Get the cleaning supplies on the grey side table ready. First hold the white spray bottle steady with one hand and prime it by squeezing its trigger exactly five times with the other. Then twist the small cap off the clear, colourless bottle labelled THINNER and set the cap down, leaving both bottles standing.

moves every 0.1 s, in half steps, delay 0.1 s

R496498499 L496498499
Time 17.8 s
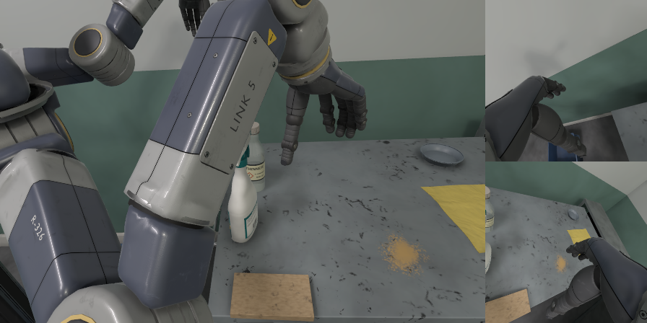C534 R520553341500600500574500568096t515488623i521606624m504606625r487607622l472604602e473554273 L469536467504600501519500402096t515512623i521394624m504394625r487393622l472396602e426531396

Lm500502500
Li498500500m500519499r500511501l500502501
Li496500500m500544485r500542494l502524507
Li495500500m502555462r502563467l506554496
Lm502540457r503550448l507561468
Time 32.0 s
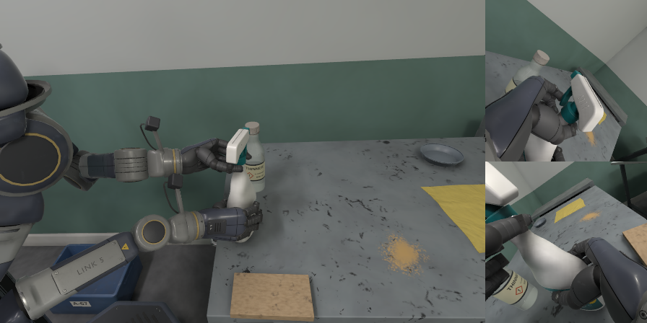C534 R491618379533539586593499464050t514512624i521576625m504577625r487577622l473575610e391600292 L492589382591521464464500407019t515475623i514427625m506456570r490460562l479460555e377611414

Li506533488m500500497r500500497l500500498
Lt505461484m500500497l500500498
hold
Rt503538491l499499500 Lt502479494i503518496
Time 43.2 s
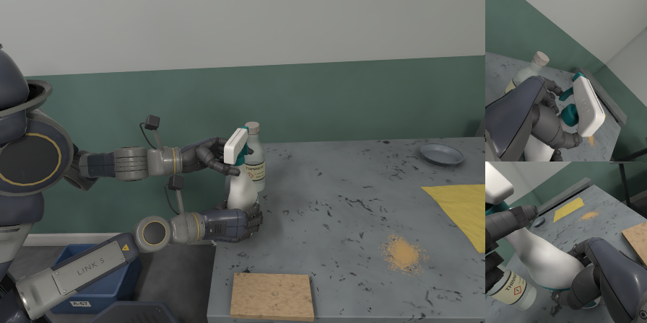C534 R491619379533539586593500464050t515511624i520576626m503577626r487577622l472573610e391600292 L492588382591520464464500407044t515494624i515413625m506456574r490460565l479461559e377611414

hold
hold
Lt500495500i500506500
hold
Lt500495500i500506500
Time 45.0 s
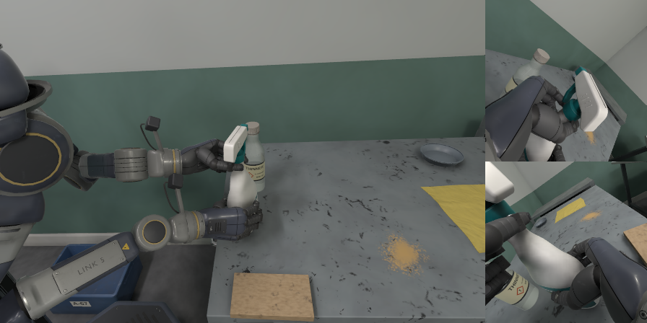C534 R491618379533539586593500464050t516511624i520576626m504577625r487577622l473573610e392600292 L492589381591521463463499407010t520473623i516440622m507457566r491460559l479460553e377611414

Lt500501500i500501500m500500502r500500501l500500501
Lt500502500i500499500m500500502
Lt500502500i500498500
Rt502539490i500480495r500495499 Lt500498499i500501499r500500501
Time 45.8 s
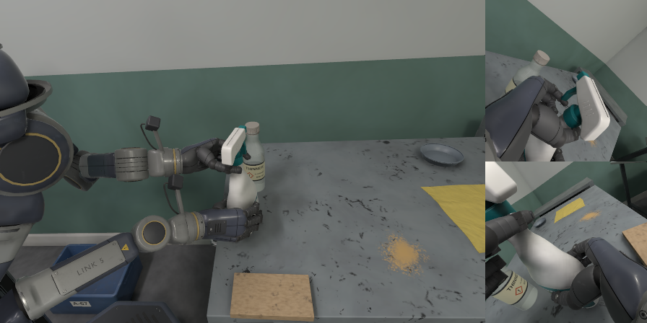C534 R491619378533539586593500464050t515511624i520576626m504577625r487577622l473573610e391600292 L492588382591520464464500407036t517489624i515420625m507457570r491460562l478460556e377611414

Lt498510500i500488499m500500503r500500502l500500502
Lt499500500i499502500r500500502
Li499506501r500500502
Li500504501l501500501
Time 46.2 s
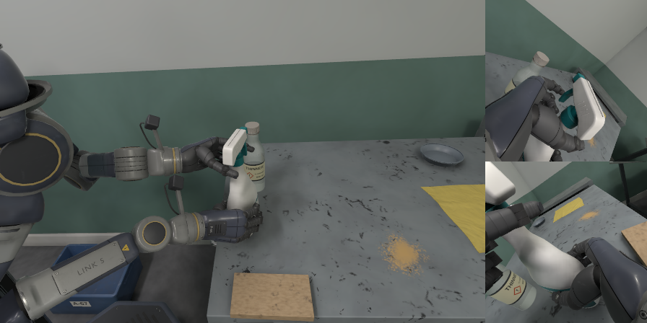C534 R491619379533539586593500464050t514511624i520576626m504577625r487577622l472573610e391600292 L492588382591520464464500407057t515502624i515404625m507457574r491460564l478460558e377611414

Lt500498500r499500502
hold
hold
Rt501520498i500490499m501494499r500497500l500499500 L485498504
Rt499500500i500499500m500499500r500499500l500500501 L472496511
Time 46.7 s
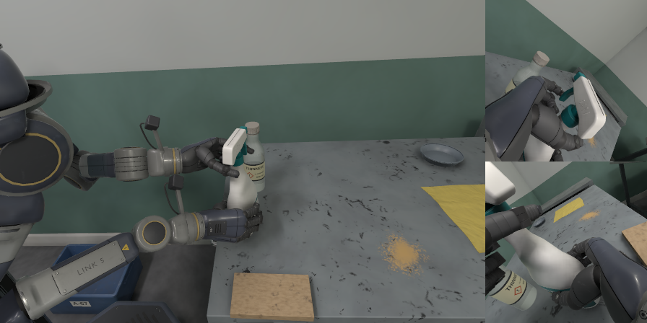C534 R491619379533539586593500464050t514511624i520576626m504577625r487577622l472573610e391600292 L492588382591521464464500407053t515499624i515406626m507457574r490460566l479460559e376612414

Rt500499500i500502500m500502500r500502500l500502500 L464496513
Rt502498500i500503500m500503500r500503500l500503500 L460496513
Rt502498500i500504500m500504500r500504500l500504499 L458496515
Rt501495500i500507500m500508500r500507500l500511500 L456496516
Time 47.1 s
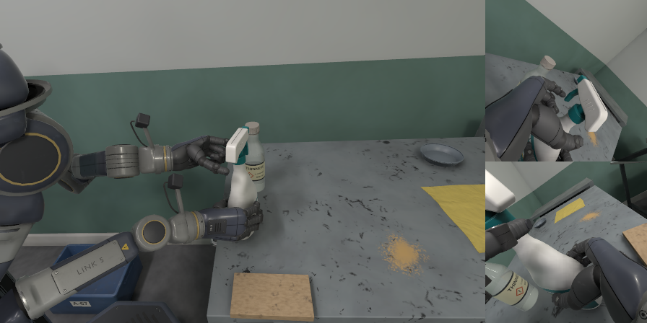C534 R491618379533539586593500464057t514508624i520579626m504580626r487579622l472576610e391600292 L484588385591521464464500407053t515499624i515406626m507457574r490460566l479460559e368614413

Rt501490499i501516499m500515499r501514500l500517498 L455496518
R497502496t501487499i501518499m500517499r501517499l500518496 L457498519500502500500
R487496474t501491500i501512500m500511500 L468504528500506502500
R478490449i500504500l500506497 L481510538502508502500
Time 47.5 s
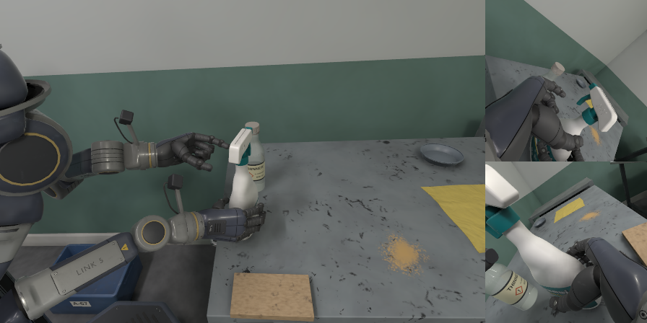C534 R491618378533539586593500464085t515497624i521597625m504596625r487596622l472595607e390598291 L475588389591521463462500407053t515499624i515406626m507457574r490460566l479460559e356616410

R469486425 L488512543502508500500
R467484413t500501500 L492514543500508500500
R485482417495508495500 L496516544500508500500
R511482429487518492500 L498516544502508500500
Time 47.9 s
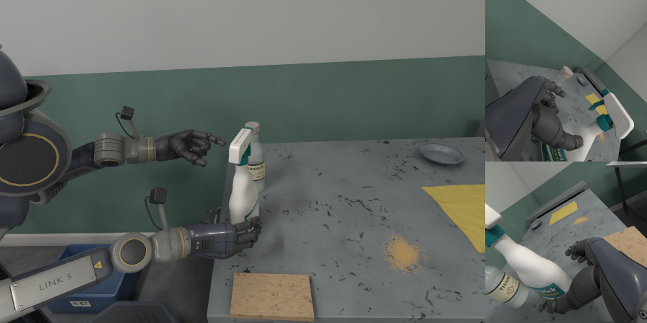C534 R485615361534540585593499463089t515495624i521598625m504598625r488599621l472596607e378584285 L473591398588522458457500410053t515499624i515406626m507457574r490460566l479460559e348616406

R538476438483524492500e491500509 L500518546502506502500
R556466445481528493500e525518491 L500518544500506502500
R567452450480530495500e558532475 L501518542500508502500
R572438457480530497500 L502518543500508500500
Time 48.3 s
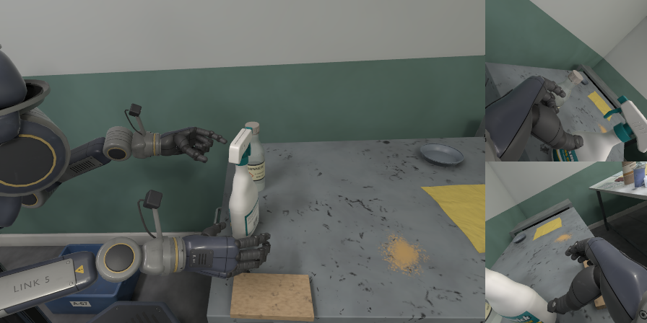C534 R495609347551548571584489447088t515495624i521598625m504598625r488599621l472596607e382587283 L473595408585523453452500412053t515499624i515406626m507457574r490460566l479460559e346616404

R572426475480528501500 L502518543502506500500
R566420492481524504500 L502518543502506500500
R547434508487518504500e605586562 L502514534500506500500
R530452518491512505500e587570572 L501510524500506500500
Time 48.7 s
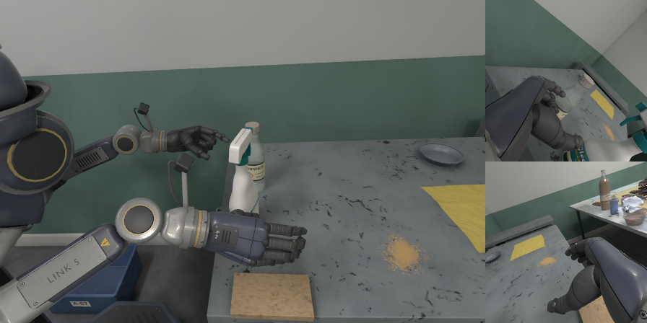C534 R510594342562557554573481435088t515495624i521598625m504598625r488599621l472596607e405603288 L474599417583524449448501415053t515499624i515406626m507457574r490460566l479460559e347617404

R522458519493510505500e573562592 L500508518
R520458519494510503500 L498508516500504500500
R518464520494508503500 L500506516
R511472524495506505500 L500508516500502500500
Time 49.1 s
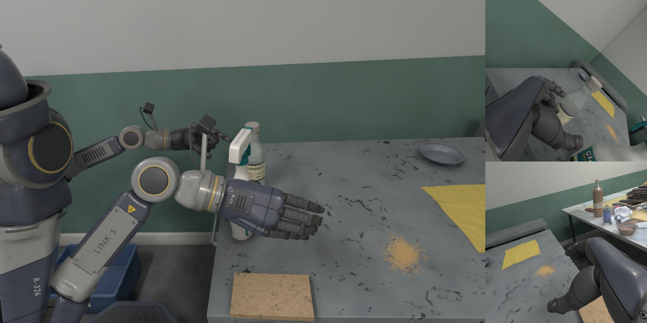C534 R516585346564562546569480430088t515495624i521598625m504598625r488599621l472596607e417615315 L475601421581524446445500417053t515499624i515406626m507457574r490460566l479460559e348616404

R507474525495506507500 L500506516500504500500
R507472525495506505500e517484660 L500506514
R509470525496506503500e527476615 L500506514500502500500
R511470526496506503500e531474589 L500506512500504502500
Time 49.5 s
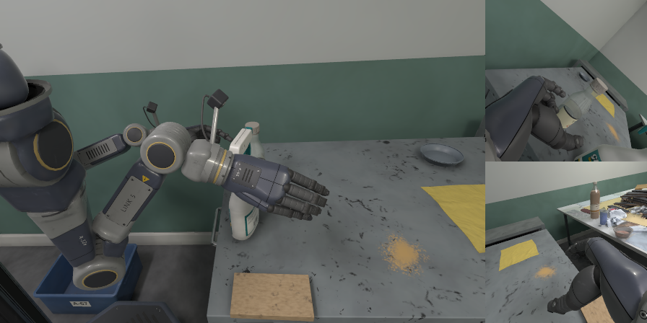C534 R518580351562567541567481428088t515495624i521598625m504598625r488599621l472596607e421614349 L475603424580524445443500418053t515499624i515406626m507457574r490460566l479460559e350617405

R510462544493506507500e535458601 L504510519502506502500
R509450570490508513500e537436622 L506518531502506500500
R502446591490510517500 L509522539500508500500
R495450598490508517500 L511522540500510500500
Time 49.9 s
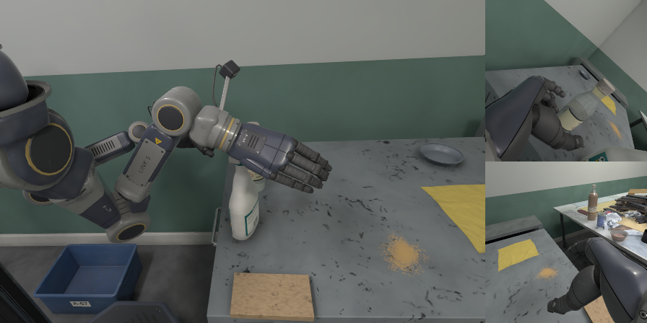C534 R520572363559574533564482426088t515495624i521598625m504598625r488599621l472596607e428601373 L476606430577525441439500420053t515499624i515406626m507457574r490460566l479460559e353617409

R487458599489506519500 L511522536500512500500
R481466600489506521500 L514522532500512500500
R475474602489504521500 L519520527500512500500
R469484601489502521500 L519518523502512500500
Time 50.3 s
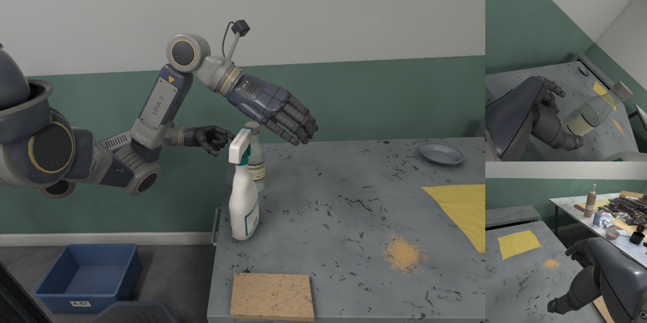C534 R517564385548584524563485424088t515495624i521598625m504598625r488599621l472596607e429587387 L480611437571525434432500426053t515499624i515406626m507457574r490460566l479460559e358616416

R465492598489502523500 L518516514502510500500
R461500598486500526500e476432541 L517512506500510502500
R458508593486498528500e458418543 L517506496500510502500
R456516589486496530500e455412538 L515502492500508500500
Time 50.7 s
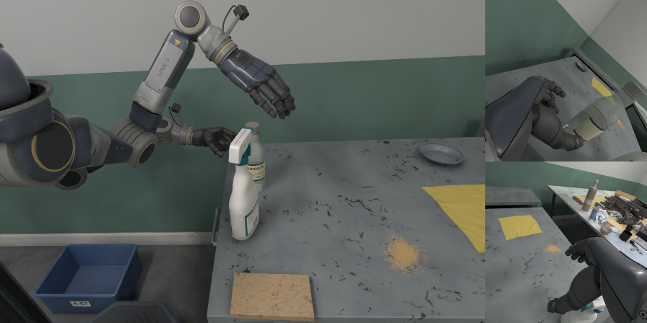C534 R507563409529595513565490424088t515495624i521598625m504598625r488599621l472596607e424572396 L484614440565525428426500433053t515499624i515406626m507457574r490460566l479460559e363613422

R460522573486494532500e470416530 L511500491500506500500
R469524554486494532500e487428521 L505500495
R481520534488492527500e502444514
R490516517489492521500e509460509
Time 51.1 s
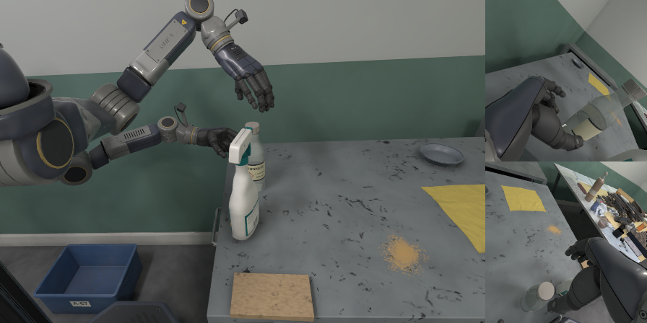C534 R500568422507600503570497428088t515495624i521598625m504598625r488599621l472596607e420556401 L486615439563525426424500435053t515499624i515406626m507457574r490460566l479460559e365613423

R495510505494496515500e514478504
hold
R500500498
hold
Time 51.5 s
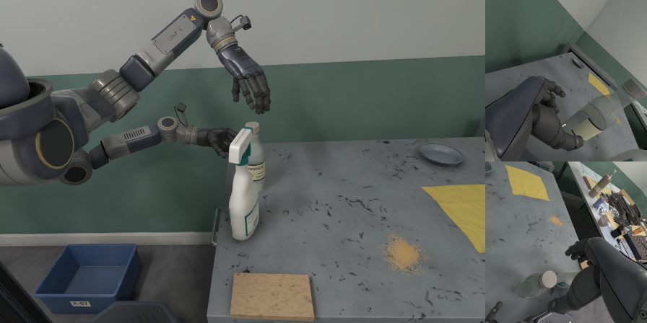C534 R499570423500600500571500429088t515495624i521598625m504598625r488599621l472596607e421554401 L486615439563525427424500435053t515499624i515406626m507457574r490460566l479460559e365613423

hold
L498498498
hold
R501500494
hold
R501500496
hold
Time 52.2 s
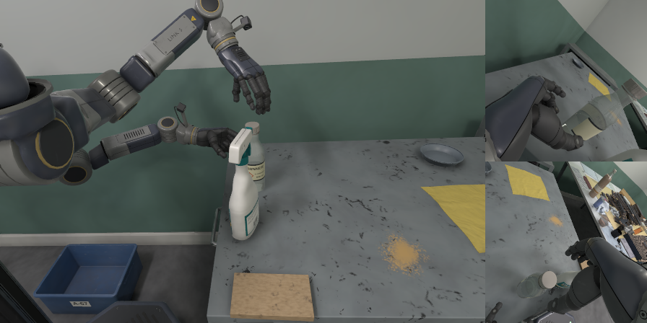C534 R499570422500600500571500429088t515495624i521598625m504598625r488599621l472596607e421554401 L486615439563525427424500435053t515499624i515406626m507457574r490460566l479460559e365613423

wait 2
Lt500502500i501498500m499500504
Lt500505501i502494500m499497521r500502512l501502506
Lt500509500i504491499m498476542r499492537l501501525
Lt500510499i505491499m498445544r496456553l497478545
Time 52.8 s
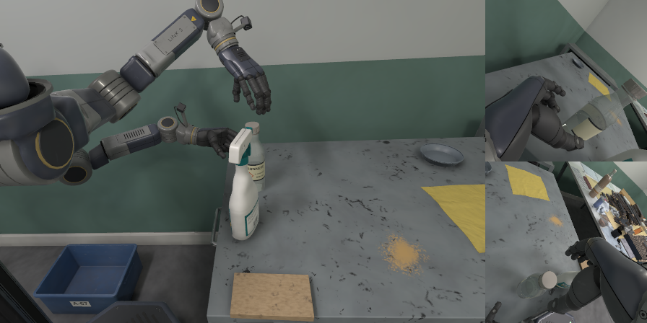C534 R499570422500600500571500429088t515495624i521598625m504598625r488599621l472596607e421554401 L486615439563525427424500435064t515505625i517400625m505453598r490462582l480464569e365613423

Lm499448527r498439541l492442538
Lm500462508r499449517l492437516
Lm500483500r501471500l497462498
Lr500487498l500487495
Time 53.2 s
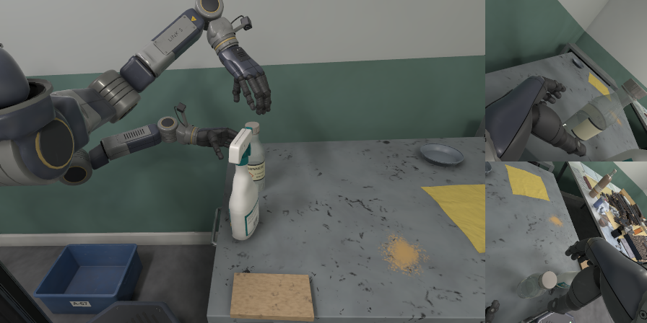C534 R499570422500600500571500429088t515495624i521598625m504598625r488599621l472596607e421554401 L486615439563525427424500435096t515512623i521395624m504395625r488397623l472401605e365613423

Ll500495497
hold
hold
hold
hold
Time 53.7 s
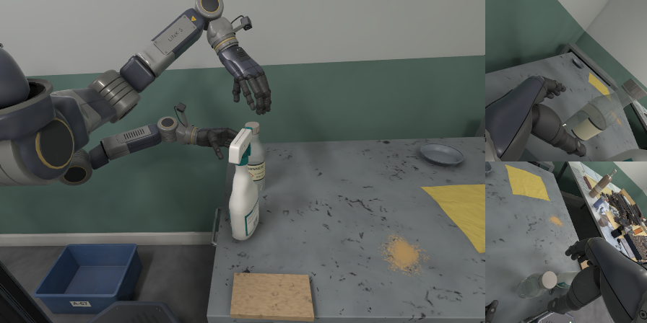C534 R499570422500600500571500429089t515495624i521599625m504599626r488598621l473596607e421554401 L486615439563525427424500435096t515512623i521395624m504394625r487393622l472399604e365613423

Rt500499500i501502500m501501500r500495501l500503499
Rt500496500i502504500m501503500r500472496l501489503
Rt500494499i502506499m502506500r501449476l505459497
Rt500494499i502505499m502507500r502450452l507443472
Rr502473454l505459453
Rr501493473
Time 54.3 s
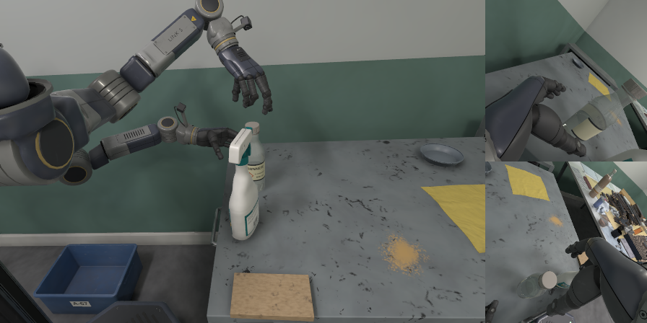C534 R499570422500600500571500429096t515488623i523606624m506605626r489542585l478543591e421554401 L486615439563525427424500435096t515512623i521395624m504394625r487393622l472398604e365613423

Rl500501483
Rr501500498l501500496
Rr500500498l501500498
Rr500500498
Rr500500498l500500498
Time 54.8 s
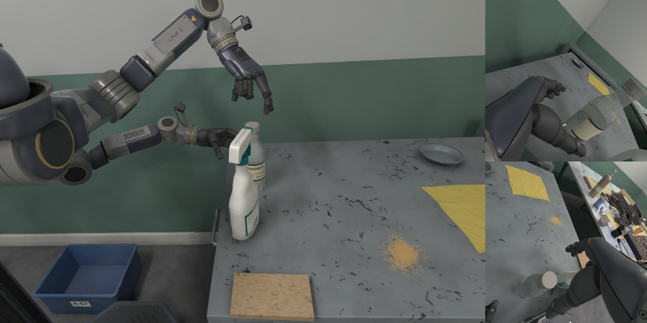C534 R499570422500600500571500429096t515488623i524606624m506606626r490540568l479538562e421554401 L486615439563525427424500435096t515512623i521395624m504394625r487393622l472398604e365613423

R499500496t500503501i500497501m500497500r500500498l500501497 L501500496t500492501i500506501m500504500r500503500l500504502
R499516496t500511501i500488501m500488499l500501498 L515502478t500491501i500508501m500505500r500505500l500505503
R499534496t500512501m500489500 L534504456t500492501i500507501m500505500l500505502
R499528496t500513500i500489500m500488500 L543506445t500494500i500505500m500505500r500504500l500504502
Rt500511500i500490500m500489500 L544508443t500494500i500505500m500505500r500504500l500501501
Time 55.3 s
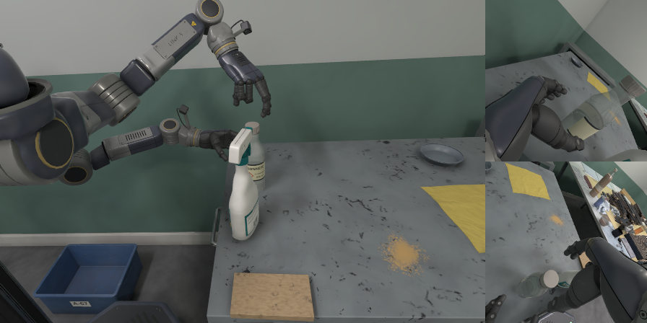C534 R499575422500600500571500429081t515499624i524594625m506595625r490540566l479539560e420557401 L490615433563525426424500435087t515503624i521403626m504399625r487398622l472404607e367612423

Rt500508501i500495501m500494500r500500499l500500499 L544504443t500495500i500504500m500505500r500504500l500507502
Rt500504500i500499500r500500501l500500499 L543502447t500494500i500505500m500505500r500504500l500504502
Rt500507500i500499500m500497500r500501500 L536502454t500494500i500505500m500505500r500504500l500506501
Rt501518498i499492499m500491499r500501498l500500498 L529502461t500495500i500504500m500505500r500504500l500502500
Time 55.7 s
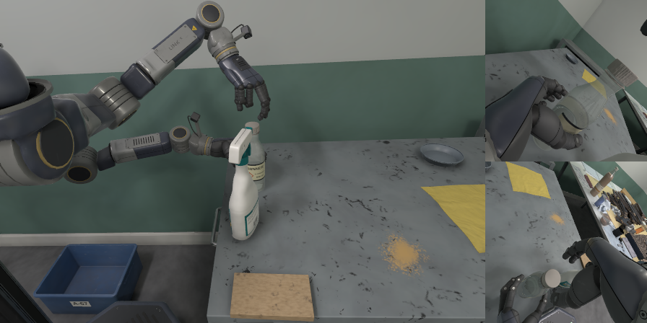C534 R499575422500600500571500429065t515508625i524588626m506588625r490540566l479539559e420557401 L500617422563525426424500435073t515495624i521409625m504406625r487403622l473412610e373611423

Rt500499500i500498500m500498500r500500499l500500501 L517500476t500495500i500505500m500505500r500504500l500501499
Rr500499501 Lt500495500i500505500m500505500r500504500l499494498
Lt500501500i500505500m500505500r500504500
Rr500500501 Lt500501500i500505500m500505500r500504500
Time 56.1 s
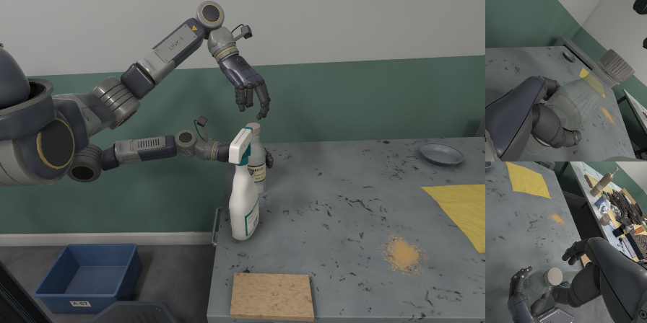C534 R499575422500600500571500429059t515511625i524585626m506585625r490540566l478539560e420557401 L503617418563525426424500435062t515490624i521415625m504412625r487409622l473415610e375610423

Li500505500m500505500r500504500
Li500505500m500505500r500505500
Li500505500m500505500r500505500
Li500505500m500505500r500505500
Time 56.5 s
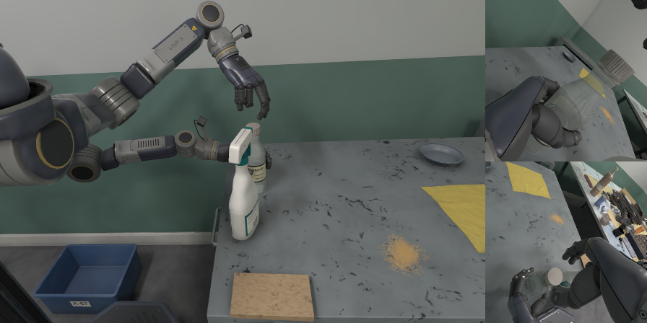C534 R499575422500600500571500429062t515509625i524585626m506585625r490540566l478539560e420557401 L503617418563525427424500435058t515492624i521422625m504418625r488414622l473413610e375610423

Li500505500m500505500r500505500
Li500505500m500505500r500505500
Li500501500m500505500r500505500
Lm500505500r500505500
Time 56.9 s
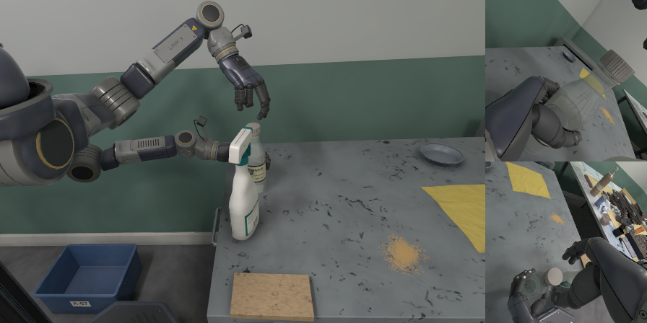C534 R499575422500600500571500429062t515509625i524585626m506585625r490540566l478539560e420557401 L503617418563525427424500435052t515493624i521427626m504424625r488420622l473413610e375610423

Li500499500m500505500r500502500
Lt500492500i500504499m500501499
Lt501476498i500511498m500503499r500502499l499498499
Lt502463494i500518496m500507498r500504499
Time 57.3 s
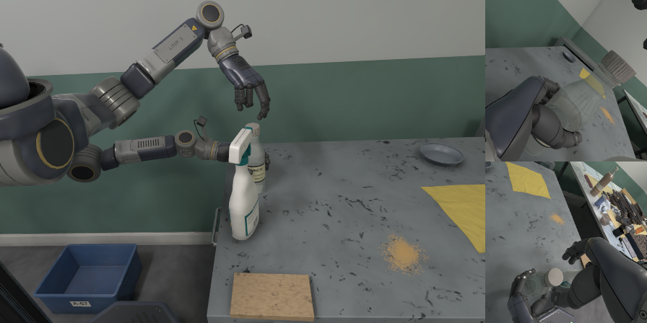C534 R499575422500600500571500429062t515509625i524585626m506585625r490540566l478539560e420557401 L503617418563525427424500435049t515492624i521428625m504427625r488422622l473413610e375610423

Lt502463492i499519495m500510497r500506499l499498500
Lt502465491i499522494m500514496r500507499
L500500498t502468492i499522494m500514496r501507499
Lr501507499
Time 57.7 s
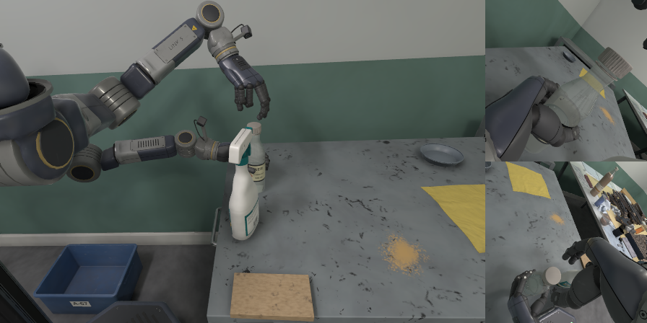C534 R499575422500600500571500429062t515509625i524585626m506585625r490540566l478539560e420557401 L503617418563525427424500435038t516482623i521431625m504428625r487424621l472412609e375610423

R498500500 L500500498t501470492r501507499l500501500
hold
hold
Lr500506499l500501500
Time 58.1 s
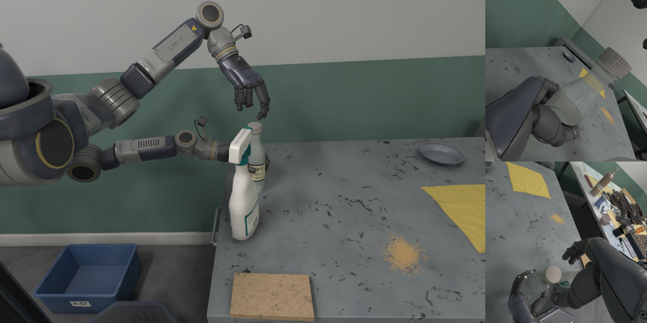C534 R499575422500600500571500429062t515509625i524585626m506585625r490540566l478539560e420557401 L504617418563525427424500435036t516482623i521432625m504430625r488426621l472413609e375610423

R503506494t500504500i500497500m500496500
R507524491500500502500
R509540491i500497500
R509544493502500502500t500502500i500499500 Lt500470492l500501500
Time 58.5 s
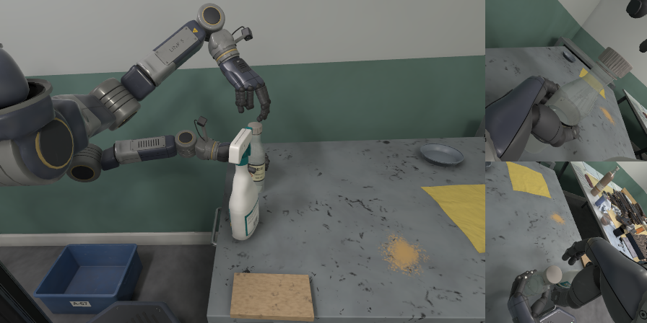C534 R500579421499600500571501429056t515512625i524583626m506582625r490540566l478539560e421560400 L504617418563525427424500435036t516482623i521432625m504430625r488426621l472413609e375610423

R505538495t500509499i500496499m500495499r500500498l501500498e497516496
R501532496t500501500i500499500m500499500r500500499l501500500e494510497
R498522498t500498500i500499500m500501500r500500501
Rr500500501l500500501
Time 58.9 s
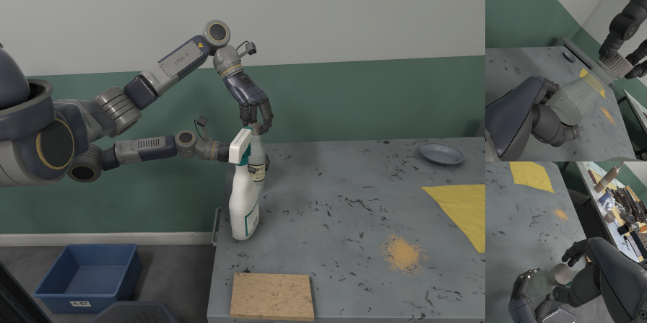C534 R501587421498600501571502429049t515516624i524581626m506579625r490540565l479539559e420563399 L504617418563525427424500435036t516482623i521432625m504430625r488426621l472415610e375610423

Rt500498500
hold
hold
Rt500505500i500495500m500495500
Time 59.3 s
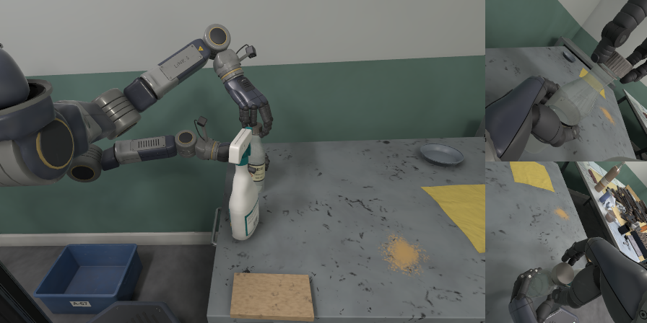C534 R501588421498600501571502429053t515513625i524581626m506581625r490540566l479539560e420563399 L504617418563525427424500435036t516482623i521432625m504430625r488426621l472415609e375610423

Lt499470492l500501500
R500500498t500505500i500495500m500495500
Rt500504500i500494500m500495500
Rt500504500i500494500m500495500
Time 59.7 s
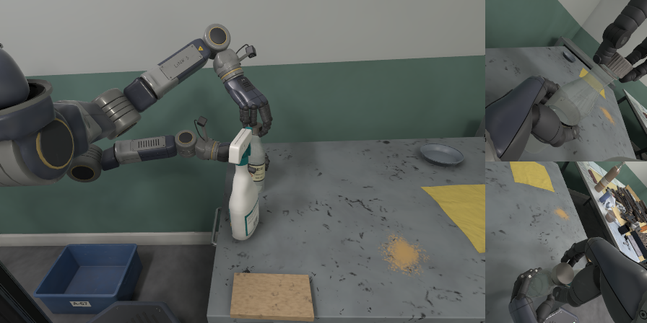C534 R501588421498600501571502429043t515518625i524575626m506576625r490540566l479539560e420563399 L504617418563525427424500435036t516482623i521432625m504430625r488426621l472416610e375610423

Rt500504500i500494500m500495500
Rt500504500i500494500m500495500
Rt500500499i500499500m500495500
Rm500495500
